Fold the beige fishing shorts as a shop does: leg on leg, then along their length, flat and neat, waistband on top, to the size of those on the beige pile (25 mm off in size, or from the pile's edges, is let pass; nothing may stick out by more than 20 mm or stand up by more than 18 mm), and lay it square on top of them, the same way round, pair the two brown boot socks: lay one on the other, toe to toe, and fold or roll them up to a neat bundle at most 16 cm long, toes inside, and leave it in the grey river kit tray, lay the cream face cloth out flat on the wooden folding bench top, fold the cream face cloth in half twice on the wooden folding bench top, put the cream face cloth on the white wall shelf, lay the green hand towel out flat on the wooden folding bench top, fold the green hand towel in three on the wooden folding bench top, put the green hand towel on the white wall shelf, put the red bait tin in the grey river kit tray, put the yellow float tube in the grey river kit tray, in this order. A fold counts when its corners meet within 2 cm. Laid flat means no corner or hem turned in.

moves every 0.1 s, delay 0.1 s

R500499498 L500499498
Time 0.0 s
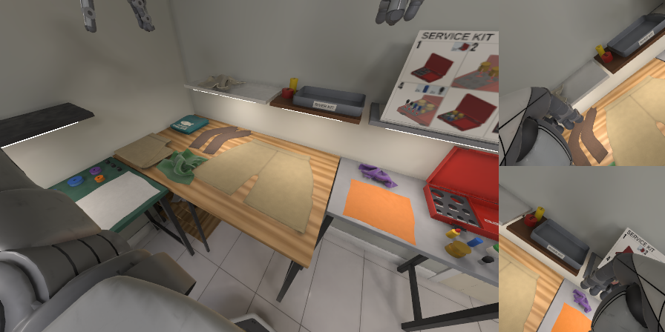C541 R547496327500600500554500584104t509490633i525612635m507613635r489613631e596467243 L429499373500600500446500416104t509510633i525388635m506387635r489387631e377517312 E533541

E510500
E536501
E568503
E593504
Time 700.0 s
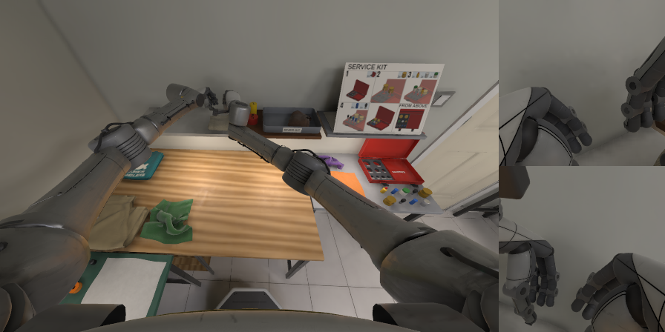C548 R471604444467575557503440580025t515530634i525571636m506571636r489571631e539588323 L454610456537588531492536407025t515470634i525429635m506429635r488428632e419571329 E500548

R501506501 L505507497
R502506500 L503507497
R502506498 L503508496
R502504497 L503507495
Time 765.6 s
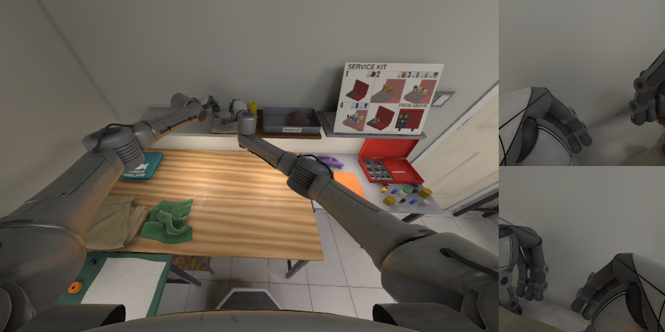C548 R478615444467575558504440580025t515530634i525571636m506571635r489572631e543592322 L456618453537588531492536407025t515470634i524429636m507429635r489428632e415571328 E500548

R502491497e502494504
R502489497t500497500
R503488498
R502489498t500501500 Lt500503500
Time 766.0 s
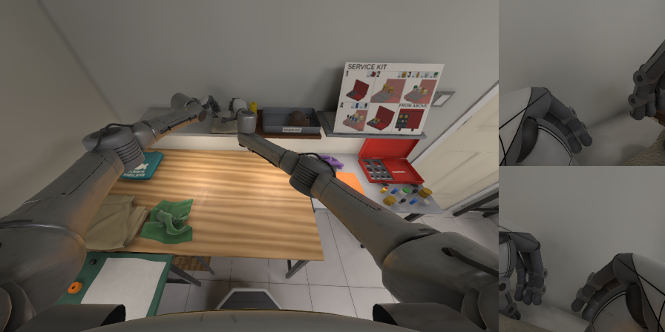C548 R478612444467575558504440580027t515528635i525571636m506571635r489572631e545591323 L456618453537588531492536407025t515470634i524429636m507429635r489428632e415571328 E500548

R501489497t500502500
R501489497t500503500 L501498495t500502500
R502489497 L502495496
R502489498 L502492498
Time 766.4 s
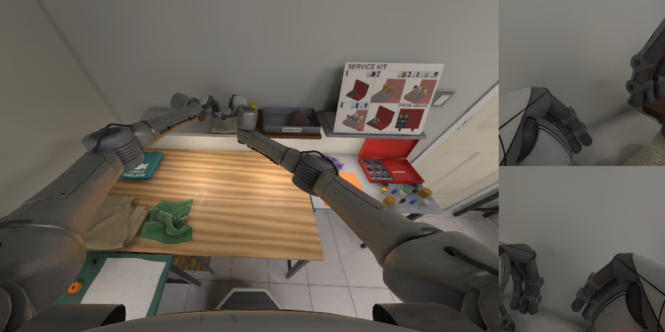C548 R478608444467575558503440580026t515529635i525571636m506571635r489572631e547590323 L456618452537588531492536407025t515470634i524429636m507429635r489428632e414571328 E500548

R502489497 L502490499
R503489494498500500500 L501490500t500499500
R503490491495499501500 L501490500
R502490489494499501500 L502490500t500498500
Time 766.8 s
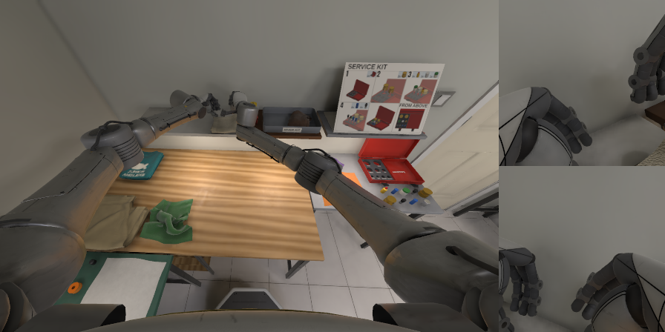C548 R479604443467575557504441581025t515530635i525571636m506571635r489572631e550589324 L456615454537588531492536407026t515472634i524429636m507429635r489428632e415569328 E500548

R502491489493499500500 L501490499
R502492489493499500500 L496489494501501501500
R502492490493499500500 L489489488501502501500e484493497
R501491489494499500500 L486490485501503500500
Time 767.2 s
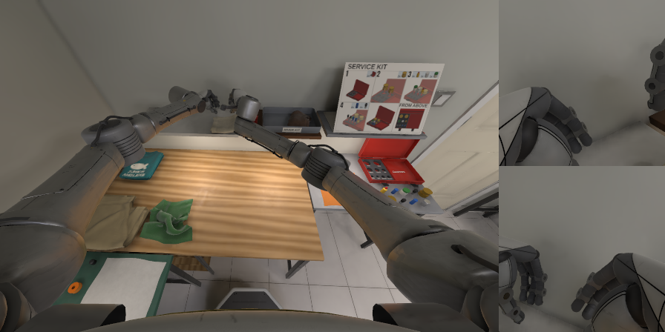C548 R479602439465580549503449586025t515530635i525571636m506571635r489572631e554587326 L455612455537588531491536407025t515470634i524429636m507429635r489428632e415566329 E500548

R501491489494499500500 L486488484501504500500
R502492489493499501500 L487489484501504500500
R503492490493499501500 L487489485501503500500
R503492490493500500500 L488490486501503500500
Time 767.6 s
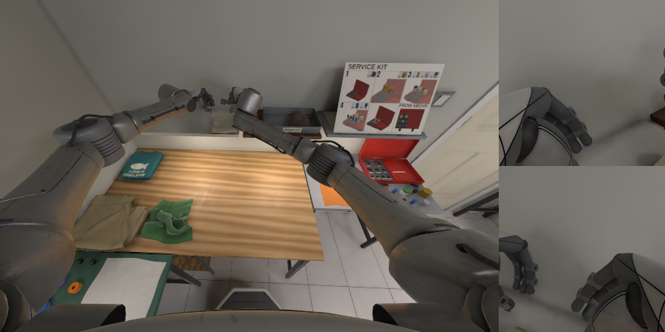C548 R479599434464584541502457590025t515530635i525571636m506571635r489572631e558584327 L449608450538587530487538408025t515470634i524429636m507429635r489428632e405564326 E500548

R502491490493499500500 L488490486501503500500
R502491490494499500500e503487505 L487489486500503501500
R502493490494499500500 L487490486501503501500
R502495493 L488496486502504500500
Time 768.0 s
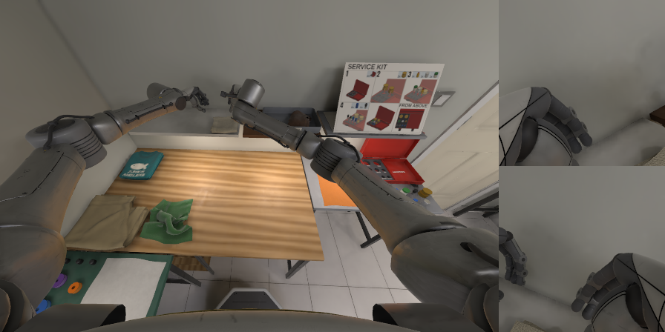C548 R480596431463587532501466594025t515530635i525571636m506571635r489572631e560581328 L443604446539587530483539410025t515470634i524429636m507429635r489428632e396561322 E500548

L488504487503504500500
L488508488504504500500
L489508488505505500500
L488508488505505500500
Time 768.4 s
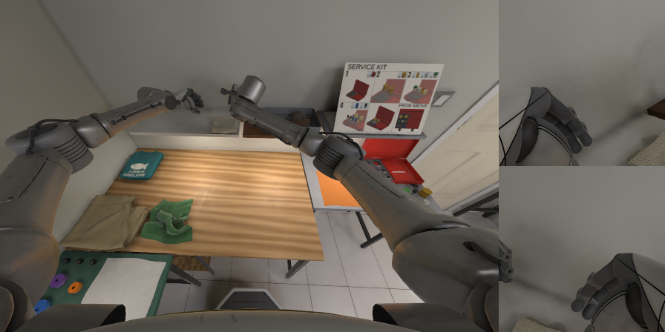C548 R480595429463588529501469595025t515530635i525571636m506571635r489572631e561579329 L437605442540586532477543413025t515470634i525429636m507429635r489428632e390563318 E500548

L488507488504504500500
L488507488504504500500
L488507488504505500500
L488508488504505500500
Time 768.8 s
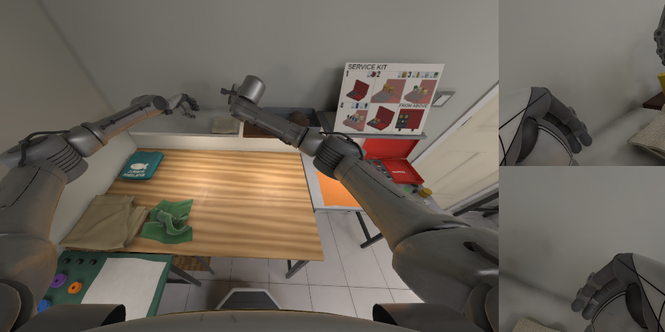C548 R480595429463588529501469595025t515530635i525571636m506571635r489572631e561579329 L431609438542584535472549417025t515470634i524429636m507429635r489428632e385568313 E500548

L488508489505504500500
L488507489505504499500
L489506490504504499500
L494504493502503500500
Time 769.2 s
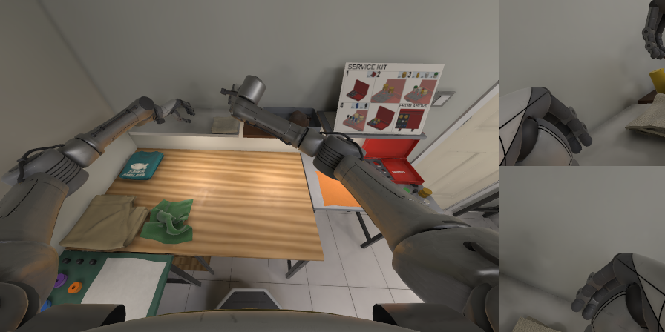C548 R480595429463588529501469595025t515530635i525571636m506571635r489572631e561579329 L425613434545581538467555423025t515470634i524429636m507429635r489428632e383576309 E500548

hold
hold
hold
hold
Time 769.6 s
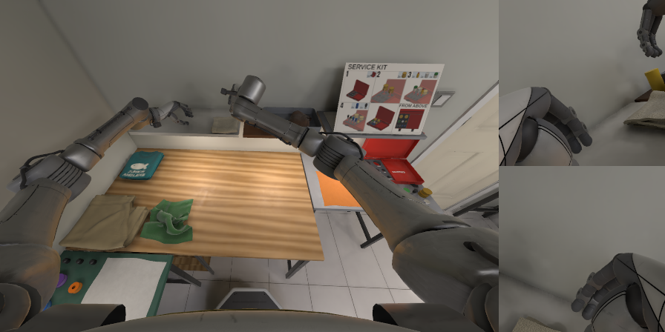C548 R480595429463588529501469595025t515530635i525571636m506571635r489572631e562579329 L424614433546580538465556425025t515470634i524429636m507429635r489428632e383579308 E500548

hold
R500499498
hold
hold
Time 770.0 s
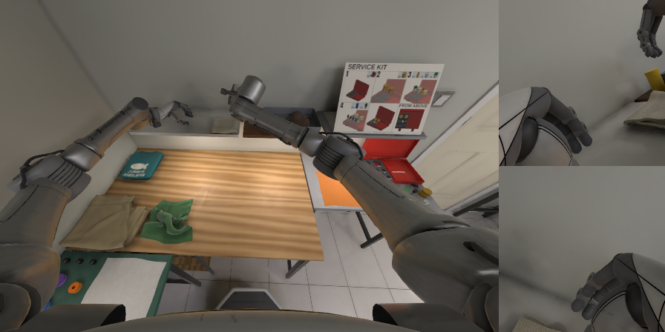C548 R480595429463588529501469595025t515530635i525571636m506571635r489572631e561579329 L424614433546580538465556425025t515470634i524429636m507429635r489428632e383579308 E500548

R501499499
hold
R501499498
L503497498
L506495500499499500500
L510493503497498501500
L514491506496497501500
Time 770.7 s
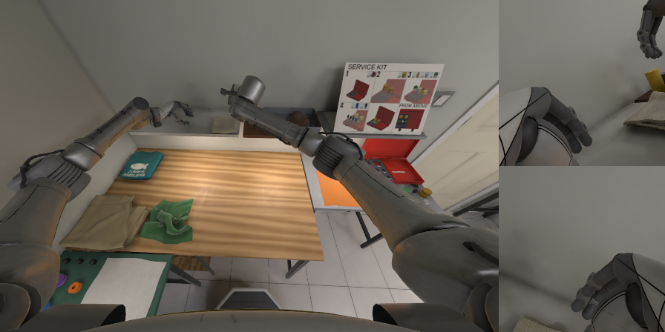C548 R480595429463588529501469595025t515530635i525571636m506571635r489572631e561579329 L424614433546580538465556424025t515470634i524429636m507429635r489428632e384578309 E500548

L517490507496496501500e510484515
L518490507496496501500e510481513
L517489506496496501500
L517489506495497501500
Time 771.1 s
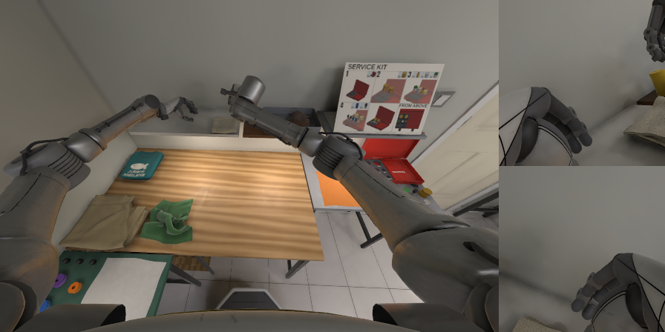C548 R480595429463588529501469595025t515530635i525571636m506571635r489572631e561579329 L430611436544583535469550419025t515470634i524429636m507429635r489428632e385571313 E500548

L518490506495497501500
L518490507495496501500
L517490507496496501500
L517490506496497501500
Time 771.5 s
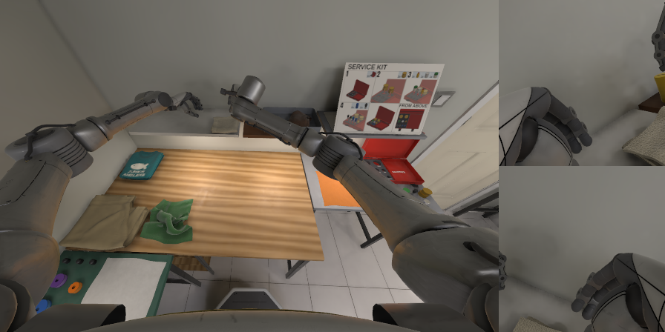C548 R479595429463588529501469595025t515530635i525571636m506571635r489572631e561579329 L438607441541586530473543414025t515470634i524429636m507429635r489428632e391563319 E500548

L516491505496497501500
L513492503497497501500
L508495501
hold
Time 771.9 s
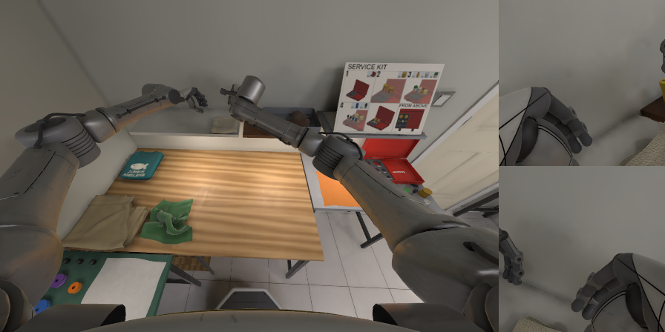C548 R479595429463588529501469595025t515530635i525571636m506571635r489572631e561579329 L443604443539588527476538411025t515470634i524429636m507429635r489428632e395560322 E500548

L502498497
hold
hold
Lt500498500i501495501m500499500
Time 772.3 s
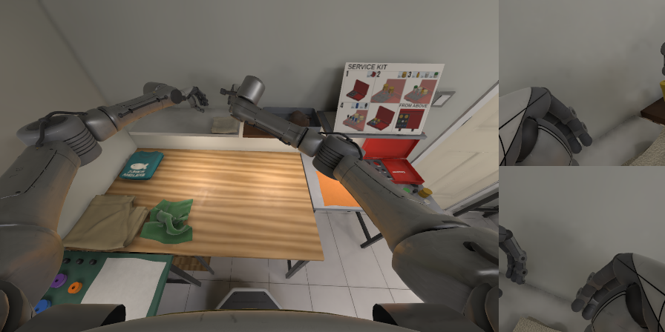C548 R479595429463588529501469595025t515530635i525571636m506571635r489572631e561579329 L443604444539588527476538411025t515470634i524429636m507429635r489428632e395560322 E500548

Lt503480498i502472500m500487504r500494501
Lt508454489i503449493m500451503r498471502
Lt513437473i503430473m499431492r495440492
Lt511448471i502447472m498428474r493430476
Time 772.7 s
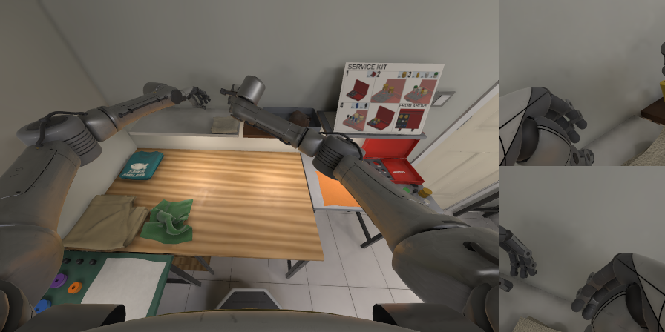C548 R479595429463588529501469595025t515530635i525571636m506571635r489572631e561579329 L443604444539588527476538411030t521439630i527389633m507396641r488409634e395560322 E500548

Lt508468475i501474482m498457476r495452477
Lt503488489i500491491
Lt501497497i499500501m500497497
Lt499507502i493522518m499524515r500510507
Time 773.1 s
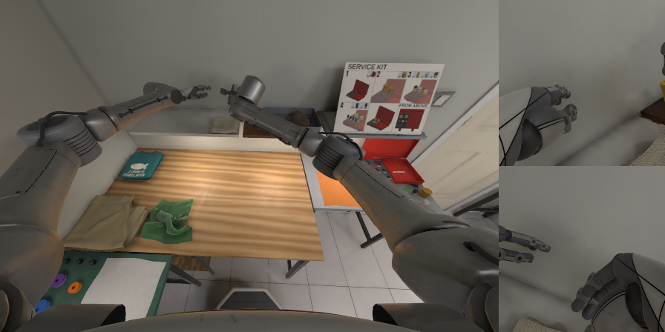C548 R479595429463588529501469595025t515530635i525571636m506571635r489572631e561579329 L443604444539588527476538411037t530397602i529349608m505339616r482349611e395560322 E500548

Lt496522499i489559531m499575518r502551520
Lt494542490i492585523m501604482r505595497
Lt494547484i497574507m503582453r507591456
Lt496532483i501546497m503536453r506552443
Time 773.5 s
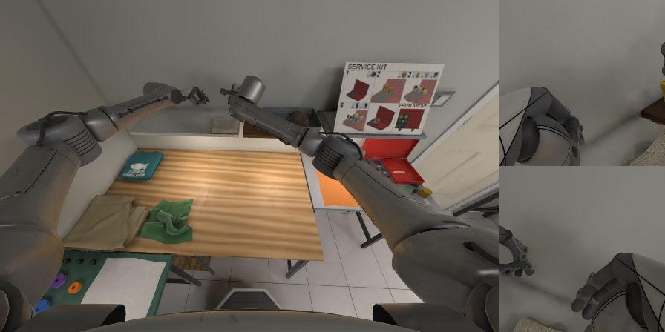C548 R479595429463588529501469595025t515530635i525571636m506571635r489572631e561579329 L443604444539588527476538411000t525430602i517415639m505436619r485428622e395560322 E500548

Lr502512463
Lt500503496
Lt500502499i500503499m500500495r500500497
R500499500 L504499498
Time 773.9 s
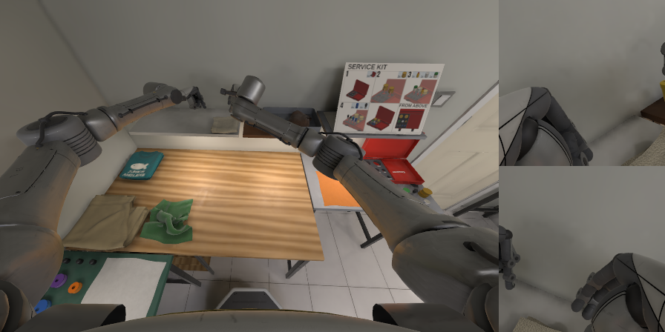C548 R479595429463588529501469595025t515530635i525571636m506571635r489572631e561579329 L443604444539588527476538411000t523451587i518447635m507453584r489457572e395560322 E500548

R499501501502500500500 L506499499499500501500t500501500i500501500
R498502504505501500500 L509499500499499501500
R497505507507501500500 L512500501500499501500
R496506508508501500500 L513501501500499502500
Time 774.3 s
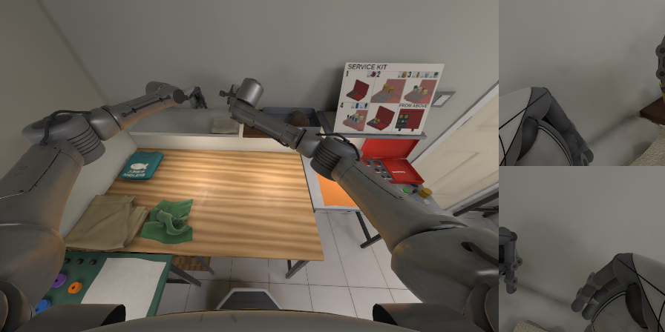C548 R478596431463587533501465594025t515530635i525571636m506571635r489572631e560580329 L445605444538589526476537410000t522452587i519449634m507452580r489457572e397559323 E500548

R496507507508501500500 L513502501
R496507506508501500500 L512503501500499502500
R496507506508501499500 L511504501500499502500
R496508506509502499500 L511505500499499502500
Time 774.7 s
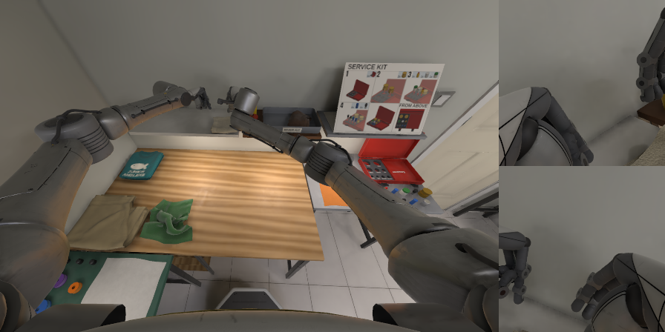C548 R476599435464583543502455589025t515530635i525571636m506571635r489572631e555584327 L450606446536590526476536410000t522452587i519450634m507452580r489457572e401560325 E500548

R497508506509502500500 L509506499499499502500
R496508505508501500500 L509506498500499502500
R498509505508501500500 L508506498500499502500
R498510505507501500500 L507507497500499502500
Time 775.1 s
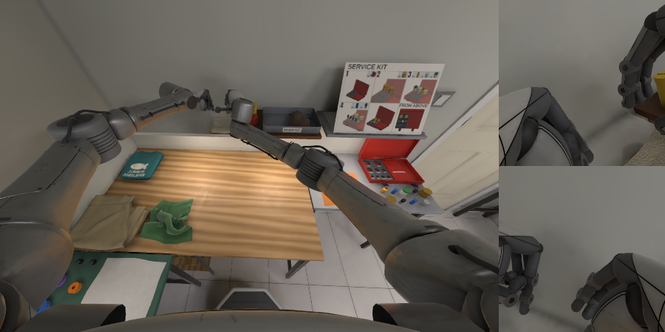C548 R474603439466578553503444583025t515530635i525571636m506571635r489572631e550588325 L453609447533591526476534409000t522452587i519450634m507452580r489457572e405561326 E500548

R498510504 L506508496
R498509504502500500500 L506509496e510504503
R499509504 L505511496
R500508503 L504510497
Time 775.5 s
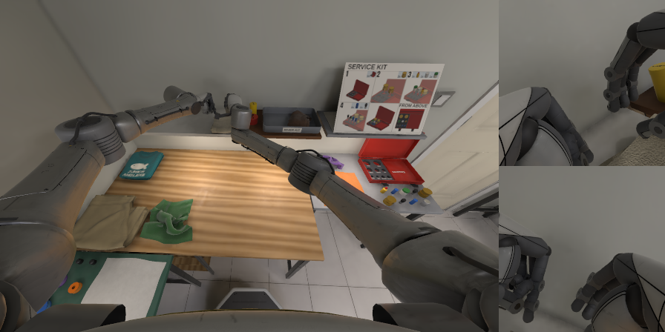C548 R472608442467575557503440580025t515530635i525571636m506571635r489572631e544589323 L455614447532591526476534409000t522452587i519450634m507452580r489457572e407563327 E500548

R501506501 L503509496
R501503499 L503504496
R502500498
hold
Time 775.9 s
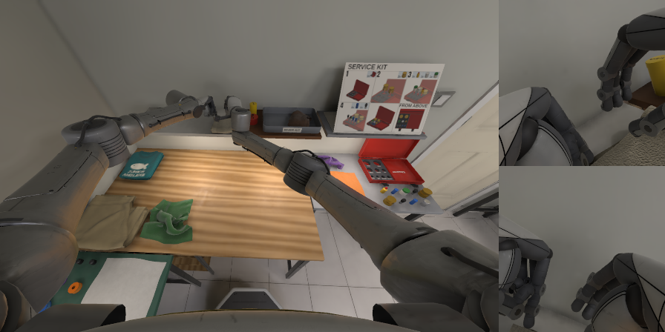C548 R472611444467575558503440580025t515530635i525571636m506571635r489572631e540589323 L455618447532591526476534409000t522452587i519450634m507452580r489457572e408565327 E500548

L502498496
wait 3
L502498494
R503497497
L502498495
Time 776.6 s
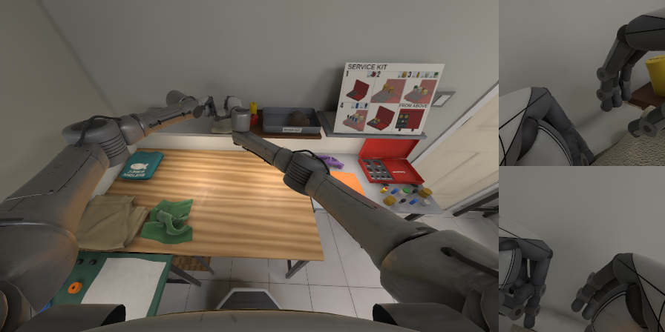C548 R472611444467575558503440580025t515530635i525571636m506571635r489572631e540589323 L455617447532591526477534409000t522452587i519450634m507452580r489457572e408565327 E500548

hold
hold
R502500498 L502500497
R501502498 L502502497
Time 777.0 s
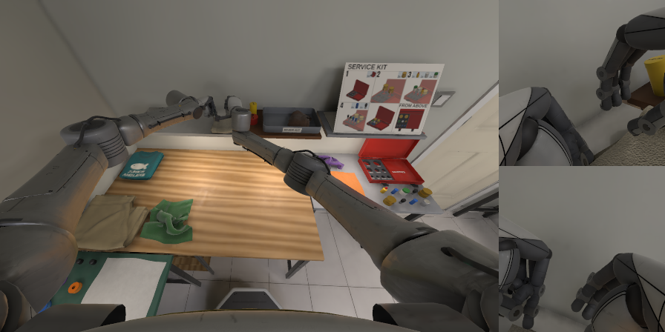C548 R472610444467575558503440580025t515530635i525571636m506571635r489572631e541589323 L455617447532591526477534409000t522452587i519450634m507452580r489457572e408565327 E500548

R501503497 L502502497
R502502497 L502502498
R502503497 L502502498
R502502497 L502502498
